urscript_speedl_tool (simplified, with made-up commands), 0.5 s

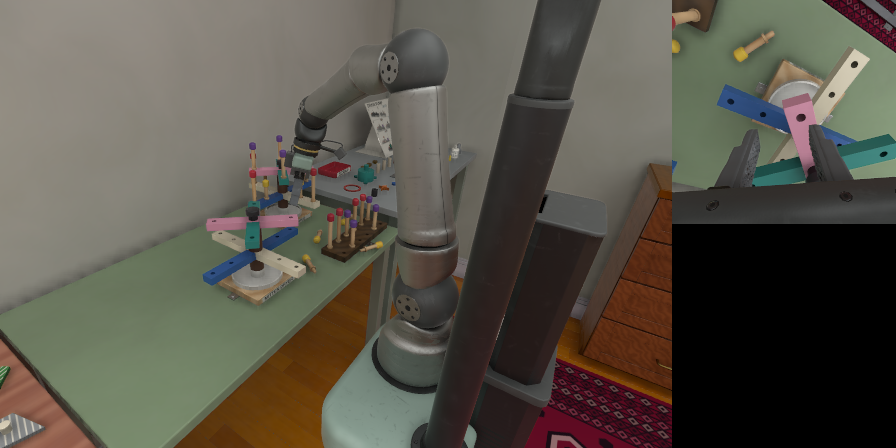R -94 373 869, -22 97 -6, 0 -6 -100, 45. Base. Camera 618, 2 46 89, 100 -4 0

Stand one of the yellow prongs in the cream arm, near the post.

speedl(in_tool([0.202, -0.105, 0.026, -0.12, -0.38, -0.25]), a=5)
rq_move(151)
set_base([0.000, 0.000, 0.000])
